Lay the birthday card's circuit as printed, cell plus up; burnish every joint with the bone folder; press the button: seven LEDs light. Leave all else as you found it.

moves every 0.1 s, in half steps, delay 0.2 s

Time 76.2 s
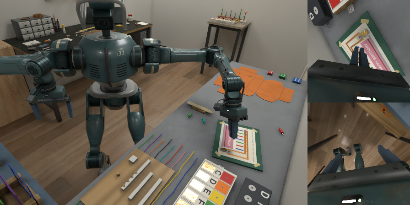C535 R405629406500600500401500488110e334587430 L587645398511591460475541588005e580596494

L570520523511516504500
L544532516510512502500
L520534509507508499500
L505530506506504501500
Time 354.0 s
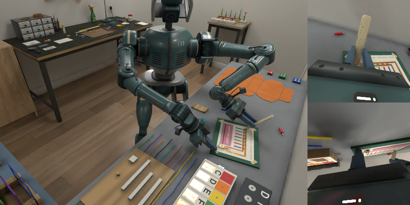C535 R566656390571568480527500596000e472608451 L617646418574542447442500419023e635587477

L496506488
L501506494
L504506502
L506506508
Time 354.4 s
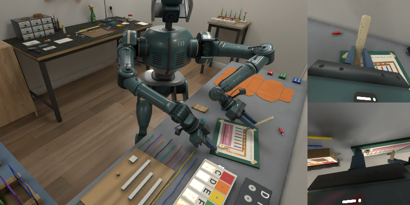C535 R566656390571568480527500596000e472608451 L616646416574542447441500419023e633586476

L506506511
L506506511
L506506508
L503506500
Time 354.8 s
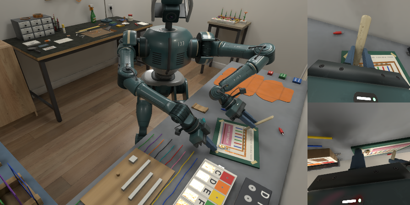C535 R566656390571568480527500596000e472608451 L617646418573542446441499419023e634587477

L501506494
L497506490
L497506487
L497506487
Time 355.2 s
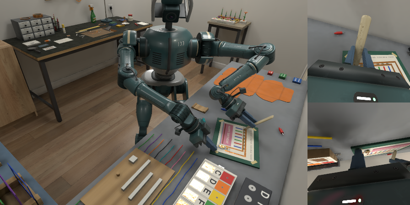C535 R566656390571568480527500596000e472608451 L617646418574542447441500419023e635587477

R497514500 L497504490
R492504499 L497496490
R480490498 L497488490
R465470495 L492490486504498505500
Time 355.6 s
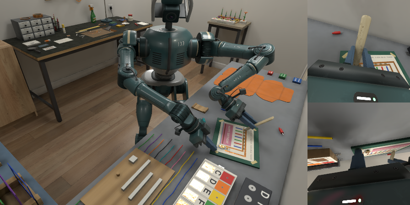C535 R566656390571568480527500596000e472608451 L616646416574542447441500419023e633587476

R447452491 L485498481506496511500
R428448483e439464498 L476506470510494515500e477494480
R415450481 L467510462513492520500
R411452479 L459510456516490526500
